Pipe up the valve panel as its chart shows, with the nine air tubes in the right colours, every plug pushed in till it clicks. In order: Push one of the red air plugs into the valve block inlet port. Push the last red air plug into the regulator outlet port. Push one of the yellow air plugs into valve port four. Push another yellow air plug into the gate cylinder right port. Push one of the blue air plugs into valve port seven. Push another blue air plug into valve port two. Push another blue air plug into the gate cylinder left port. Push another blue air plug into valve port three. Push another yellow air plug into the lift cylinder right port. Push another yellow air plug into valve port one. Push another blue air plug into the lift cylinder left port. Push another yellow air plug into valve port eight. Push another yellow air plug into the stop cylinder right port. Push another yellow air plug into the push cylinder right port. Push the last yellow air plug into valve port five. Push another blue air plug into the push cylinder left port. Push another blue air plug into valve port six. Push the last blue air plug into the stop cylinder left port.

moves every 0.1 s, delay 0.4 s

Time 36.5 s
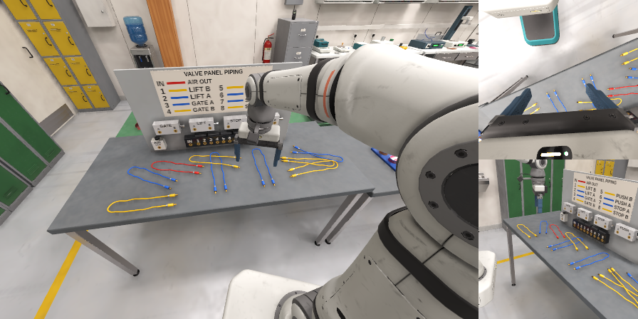C543 R514598352500600500402500518110e541518265 E511543

hold
B501500504
B503500516
B507500534
R499500500 B510500554
B513501571
R499500500 B515501585
B517502596
R499500500 B517503602
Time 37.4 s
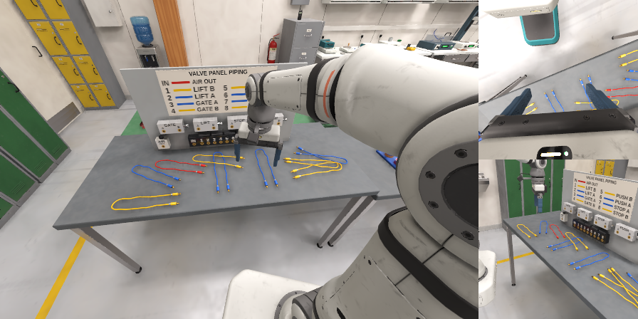C543 R514598352500600500402500518110e542518265 E511543

R499500500 B516503603
B515504595
B513505581
R500501501 B509505564
B505506544
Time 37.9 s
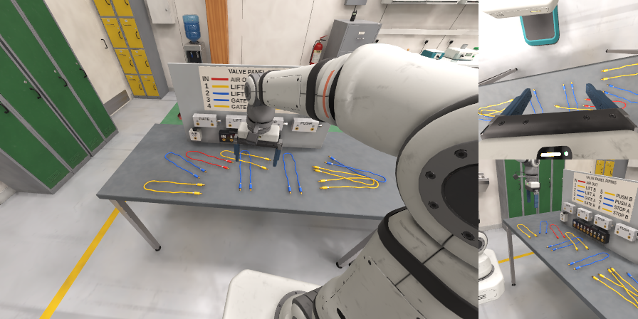C543 R513598351500600500402500518110e542518264 E511543

B503507523
R501500501 B507508509
R502500501 B515508499
B525507488
B533506476
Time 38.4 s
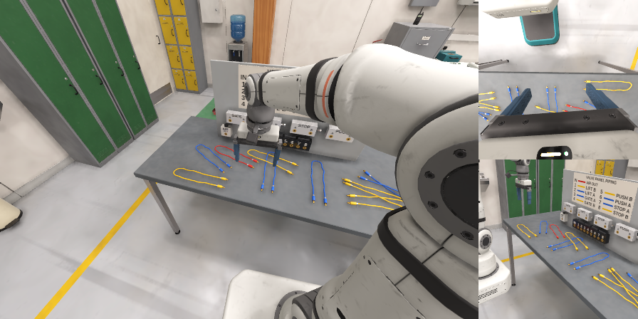C543 R513598352500600500402500518110e541518265 E511543

B540504469
B545503462
B547502457
R501501501 B548501456
B546500456
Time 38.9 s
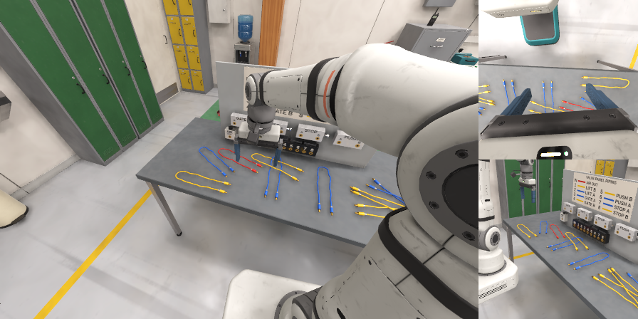C543 R514598352500600500402500518110e541518263 E511543

B541499459
B535498463
B527498470
B517497477
hold
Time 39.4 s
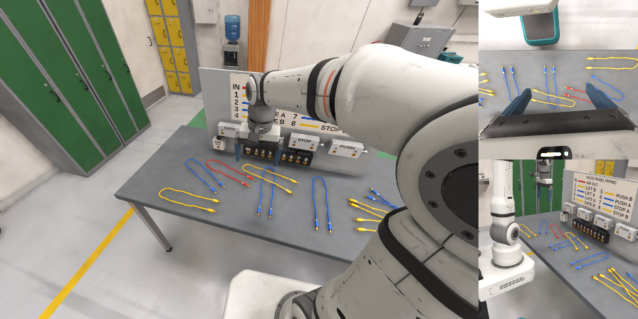C543 R514599352500600500402500518110e541518262 E511543

R498499497
R499499498
hold
hold
hold
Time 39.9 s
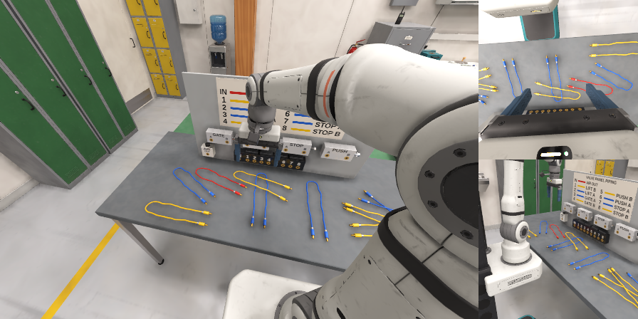C543 R514599352500600500402500518110e541518265 E511543

hold
B500500500
R500504500e500504500
R500510500e500511500
R500517500e500518500
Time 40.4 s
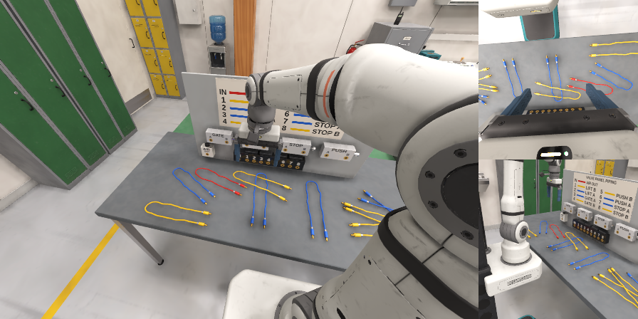C543 R514599352500600500402500518110e541518265 E511543

R500523500e500521500
R500528500e500522501
R500525500e500522501
R500523500e500522500
R500521500e500522500
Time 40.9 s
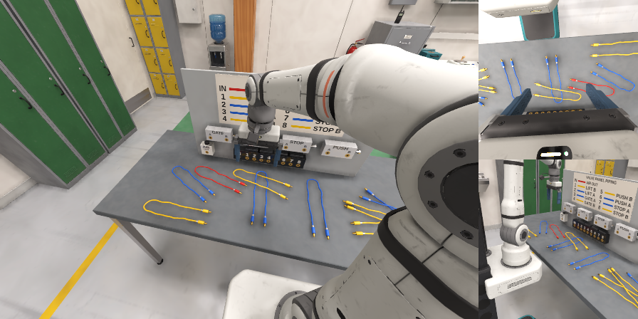C543 R514599352500600500402500518110e541516265 E511543

R500521500e500522500
R500522500e500522500
R500521500e500522500
R500521500e500522500
R500521500e500522500
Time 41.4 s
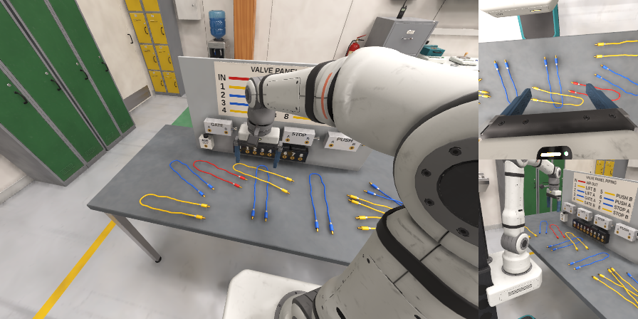C543 R514600352500600500402500518110e541516265 E511543

R500522500e500522500
R500519500e500522499
R500514500e501520498
R500507499e501512498
hold
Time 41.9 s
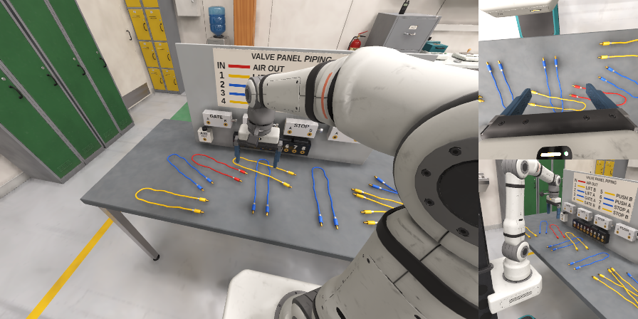C543 R514600352500600500402500518110e541516266 E511543

R500500500
hold
hold
hold
E489502
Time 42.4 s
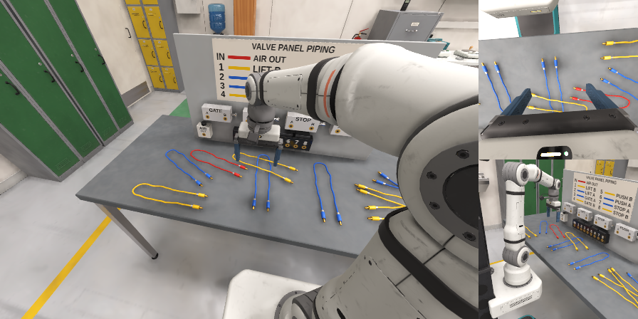C543 R514598352500600500402500518110e541518265 E511543

E467506
E446510
E441511
E457508
hold
hold
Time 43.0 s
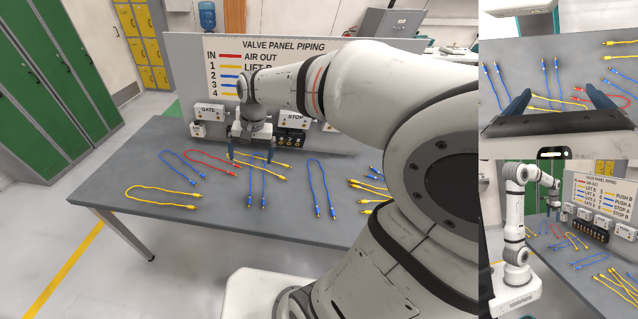C544 R505598352500600500401500511110e539517268 E507544

hold
hold
hold
hold
R494508509502508500460
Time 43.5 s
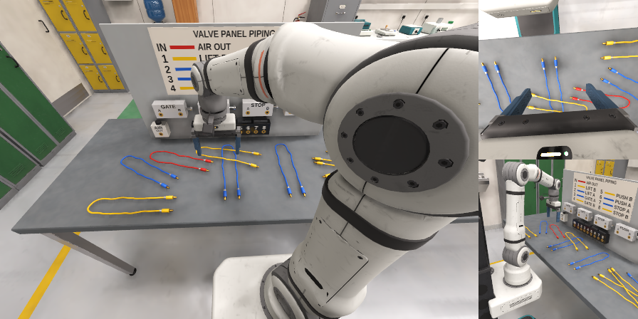C546 R483598351500600500400500493110e531517274 E497546

R488516517505517500460
R485521522507522499460
R487521521507524499460
R488520521507525499460
R488519520507525498460
R489518519507525497460
R490517518507525496460
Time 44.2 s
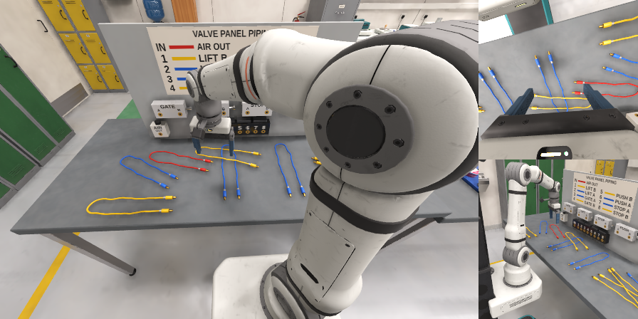C546 R479603357501600506401500513096e528517279 E497546

R490517518507525496500
R491517517506525495500
R492516517505525495500
R492516517505525494500
R492517516505525494500
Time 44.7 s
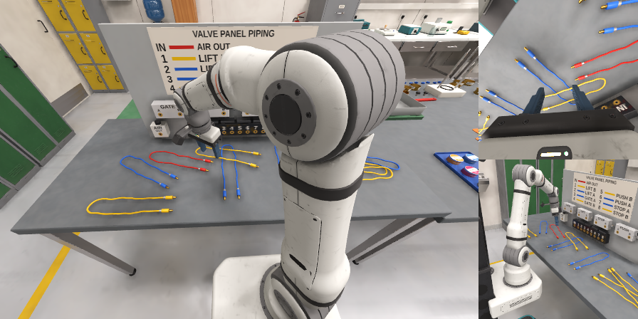C546 R473613368511598516417500556051e519521290 E497546

R491517515504525494500
R491517515503525493500
R491517516502525493500
R491518516502525493500
R491519516501525493500
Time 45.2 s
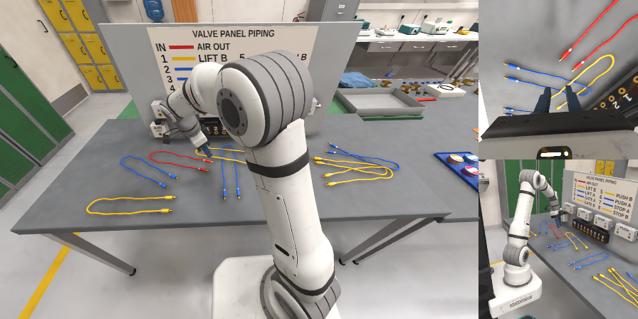C546 R468622376528595516451500587029e506528302 E497546

R490520516500525493500
R489521517500524493500
R490519515500520494500
R492515512499515495500
R496508507499508498500
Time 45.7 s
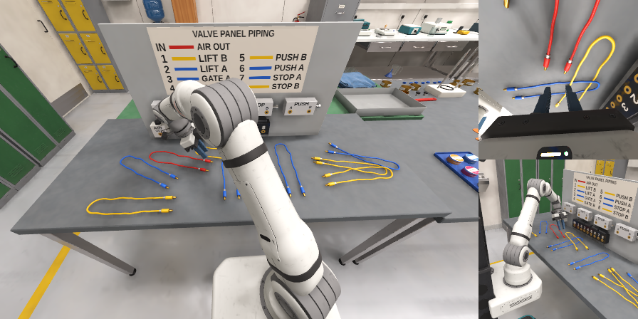C546 R463632385545590502495500600029e492542318 E497546

hold
R500499500501500500500
hold
hold
hold
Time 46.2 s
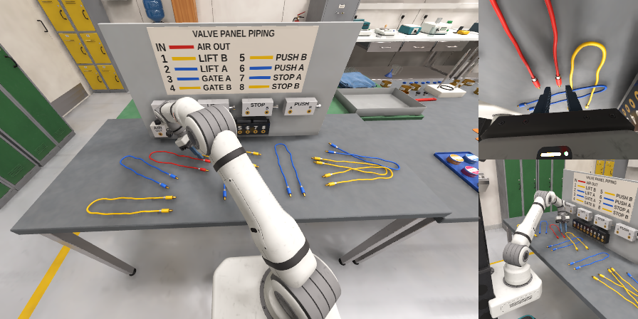C546 R459640391551585485527501596029e484560331 E497546

R500500499
hold
R501500499500500500497
R505504498500499500500
R509509497500498501500
R509515497
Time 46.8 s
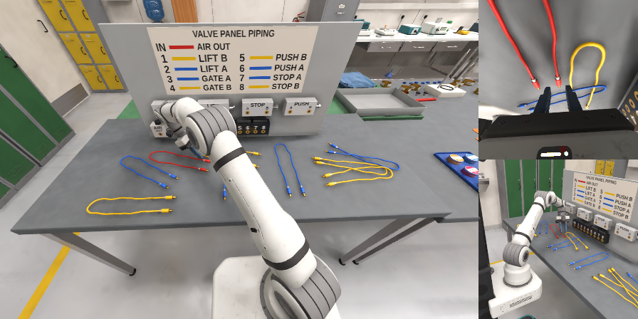C546 R459640392551585486527500596029e484560331 E497546

R507517498500499500500
R503516499
R501510500
R500505500
hold
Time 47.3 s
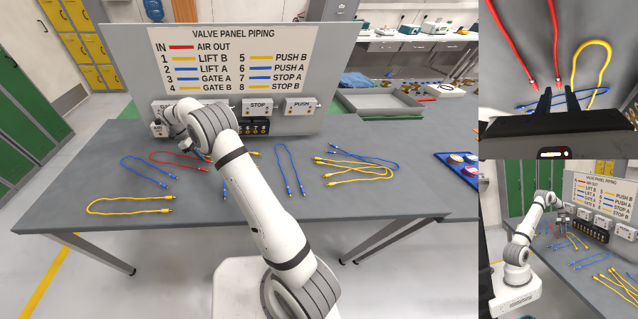C546 R461643391551585487526500597026e485559331 E497546

hold
hold
hold
R500499500500500500474
hold
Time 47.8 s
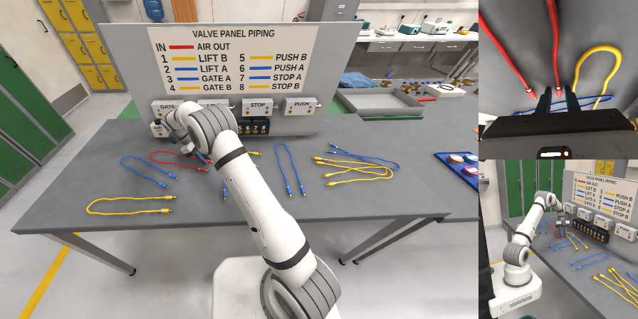C546 R462649390551585487525500597026e485560332 E497546

hold
hold
hold
hold
R500496500500494500500
R500489502500484500500
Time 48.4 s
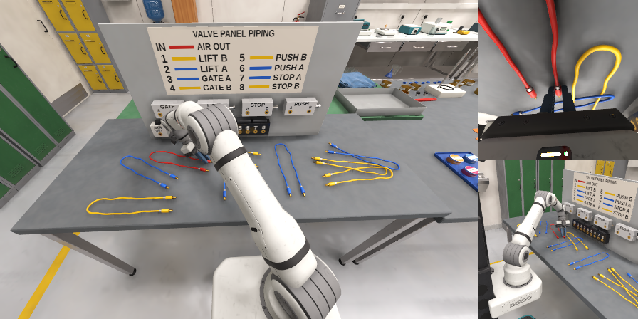C546 R462649390551585487525500597013e485560332 E497546

R500484503500477500500
R500483504500475500500
R498485504500474500500
R495486505500474500500
R492488507500474500500
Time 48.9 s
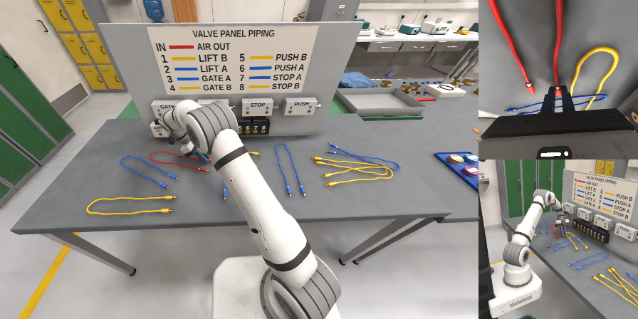C546 R462646391552585495510500599012e485558330 E497546

R490491509500474500500
R489493509500474500500
R489493509501474500500
R489493509501474500500
R489493508500475500500
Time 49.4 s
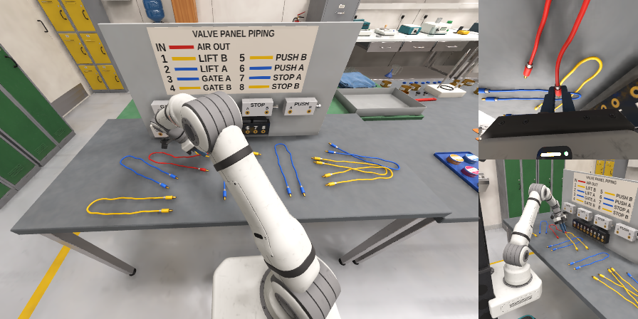C546 R460639394549585519464500593012e487549321 E497546

R488494508500475500500
R488493509500474500500
R488494510500474500500
R489495512500474501500
R491499513500474501500
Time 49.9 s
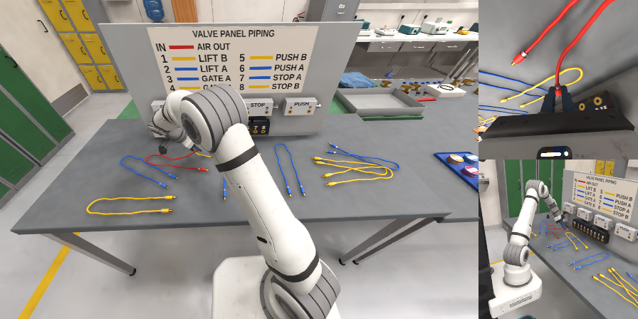C546 R454635399536585540425500566012e489543316 E497546

R494501514500474500500
R495502515500475500500
R495503516500476500500
R497503513500482500500
hold
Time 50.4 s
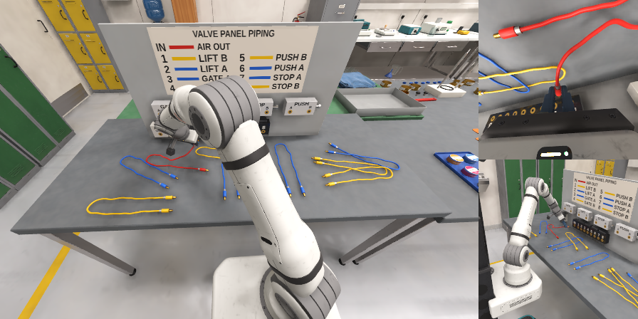C546 R448633405513585552403500524012e494539313 E497546

R500500501500498501500
hold
hold
hold
R501499505
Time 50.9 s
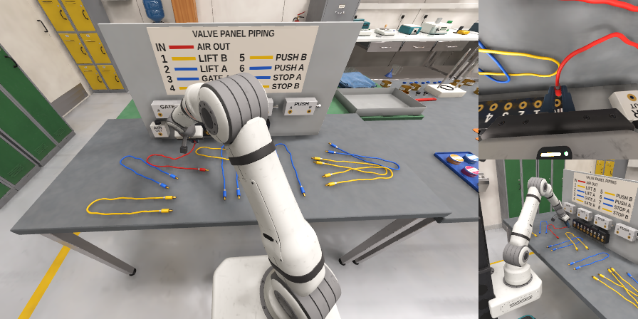C546 R446635411497585553400500494012e498538316 E497546

R503499511
R504499514
R504499513
R503498511
R501500509
R500500509
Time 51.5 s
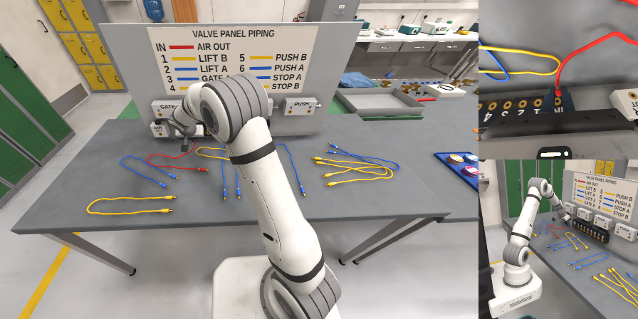C546 R447634413497585553400500494012e498539317 E497546

R500500509
R500499509
R499499510
R499499510
R499500511
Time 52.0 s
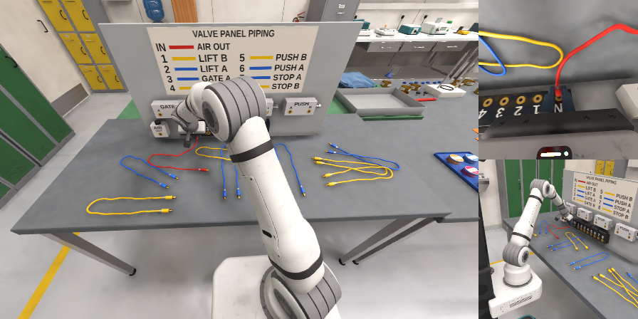C546 R448634419497585553400500494012e498541320 E497546

R499500511502500500500
hold
R500500505
R500500502
hold
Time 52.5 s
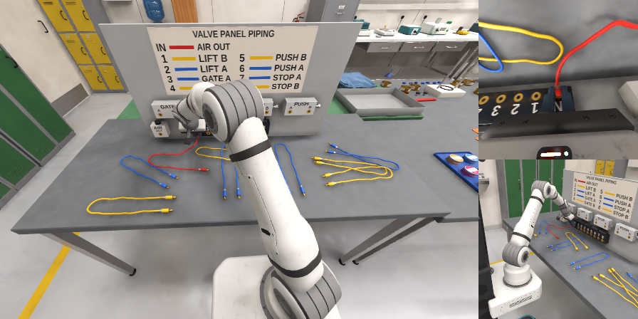C545 R448634422497585552400500495012e497543323 E497546

hold
R500500500500500500500
hold
hold
hold
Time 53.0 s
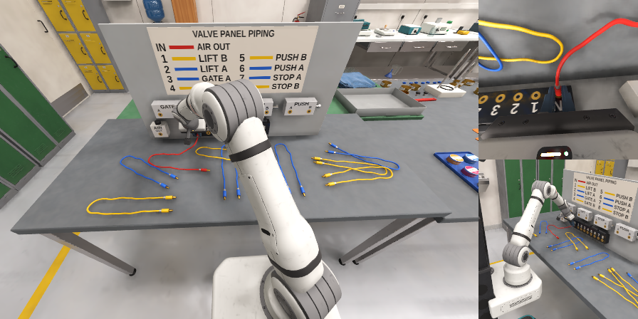C545 R448634422497585553400500495012e497543323 E497546

R500500500500500500516
hold
hold
hold
R500499500
R501491495501508500500
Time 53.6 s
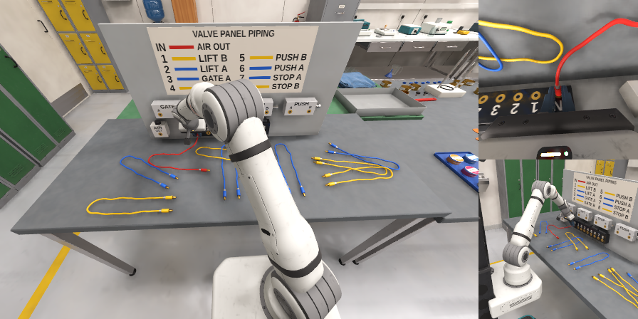C546 R448634422497585553400500495015e497543322 E497546

R503481489501517500500
R503476483500524500500
R503479480500526500500
R504487477500527500500
R505494474500527500500
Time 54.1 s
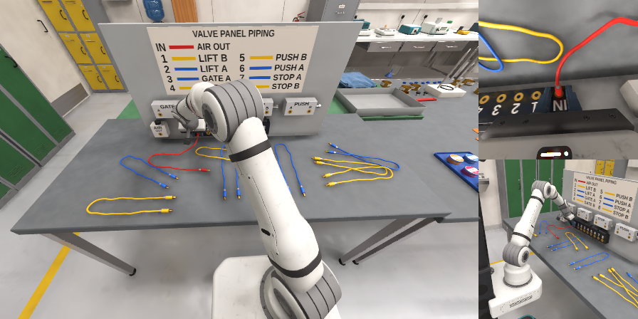C546 R448633421500585553400500499028e497543322 E497546

R505500473500528500500
R505503473500528500500
R506505473500527500500
R507506474500527500500
R506509474499527500500
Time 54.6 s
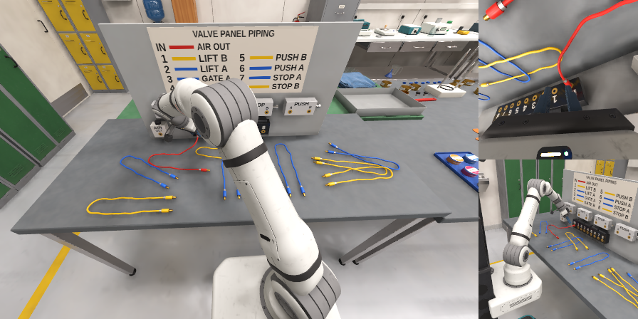C546 R450625410523585548410500544028e493541316 E497546

R505510475499527500500
R506512475500527500500
R506515476500527500500
R504518476499527500500
R504519476499527500500
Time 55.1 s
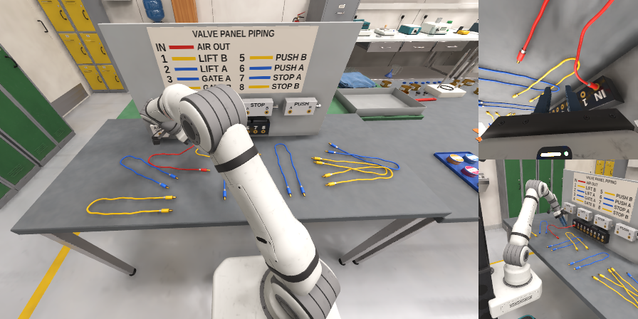C546 R453627396543585531443499582028e489543316 E497546

R504519477500524500500
R503516479500520500500
R501510486500513500500
hold
hold
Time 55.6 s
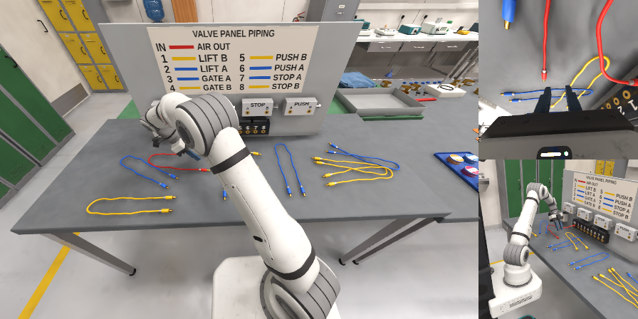C546 R456636383552585506489500599028e485548319 E497546

R501500500
hold
R500500500
hold
hold
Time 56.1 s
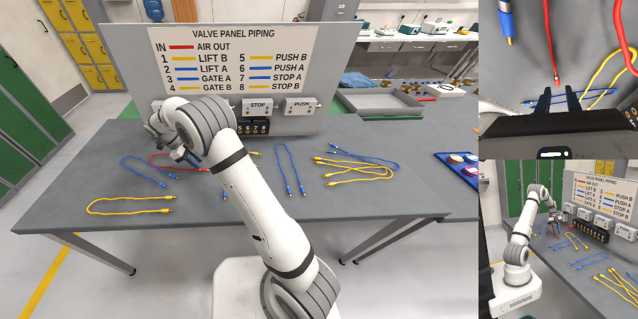C546 R457640377553585496509499600028e484549320 E497546

R504505499499499500500
R508510498499498500500
R508515498500498500500
R505516498
R502514499
R501509500
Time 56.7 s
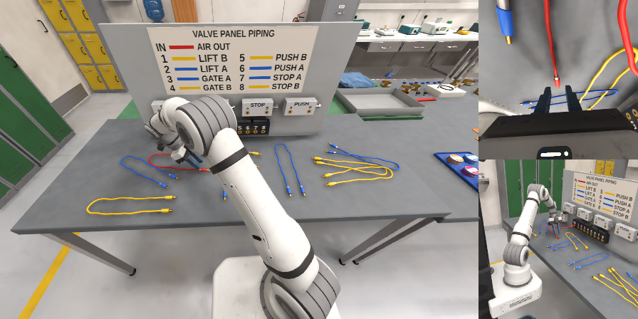C546 R457641377552585496508500600028e484549320 E497546

R500504500
hold
hold
hold
hold
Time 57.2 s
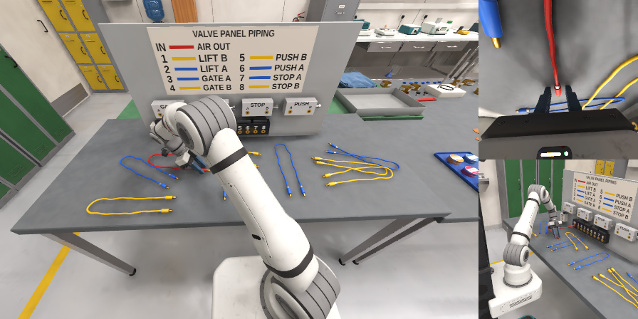C546 R460649377553585497506500600028e484550321 E497546

R500500500500500500472
hold
hold
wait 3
R499493500500497500500
R498482501500491500500
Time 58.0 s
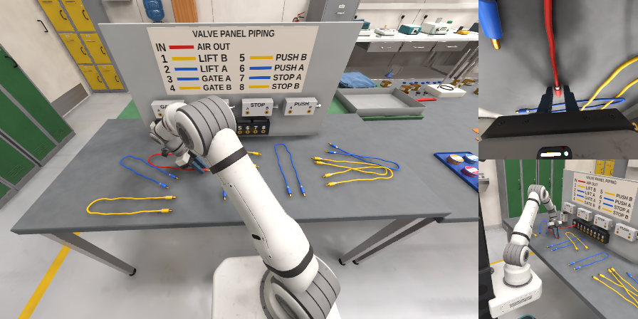C546 R460649377553585497506500600017e484551321 E497546

R492472503500484500500
R482469506500479500500
R471473510500476500500
R466479512500474500500
R465486514500474500500
